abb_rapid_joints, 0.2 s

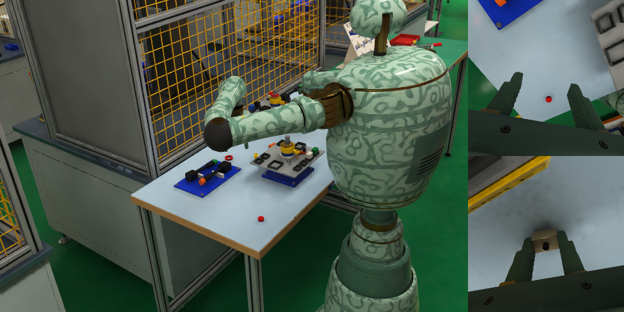R joints 70 28 -79 56 100 -93 56, 576 -253 26, 0 0 -100, 0 -100 0, 31. L joints 82 74 -76 125 126 -115 60, 369 331 211, 1 1 -100, -48 -88 -1, 62. Torso joints 389. Base. Camera -819 1202 990, 71 -51 -49, -62 -78 -7
T_ROB_R: MoveAbsJ [70.2,27.6,-78.6,56.3,99.5,-92.7,56.0], vmax, fine, tool0;
T_ROB_R: g_MoveTo 31.1;
T_ROB_L: MoveAbsJ [82.3,73.7,-76.0,125.0,125.9,-114.9,60.0], vmax, fine, tool0;
T_ROB_L: g_MoveTo 61.8;
Set_torso [389.3];
Set_base [0.0,0.0,0.0];

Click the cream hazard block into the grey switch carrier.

T_ROB_R: MoveAbsJ [70.3,27.6,-78.6,56.2,99.6,-92.8,56.0], vmax, fine, tool0;
T_ROB_R: g_MoveTo 0.1;
T_ROB_L: g_MoveTo 61.3;
Set_base [-0.1,0.0,0.0];
